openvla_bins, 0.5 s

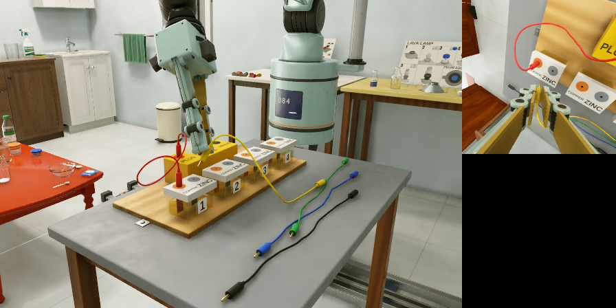R -59 -24 786, 18 95 -25, 41 15 90, 11. Camera 388, 0 -95 -32

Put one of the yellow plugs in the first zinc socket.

109 131 141 140 182 83 0
